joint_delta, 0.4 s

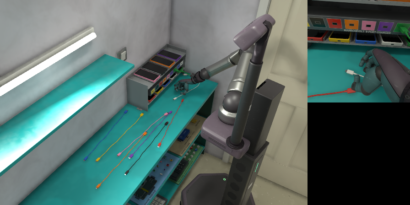R joints 69 69 43 97 27 17 -63, 542 -154 841, 4 54 -84, 100 -7 0, 14, tips 18 27 107, 18 67 108, 6 43 74, -10 40 67, -21 39 60. Torso joints 716. Base. Camera -466 1209 2165, 52 -57 -64, -73 -68 1

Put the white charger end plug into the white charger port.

R497504498496498505497501t500500500i500500500m500500500r500500500l500500500 B500500500
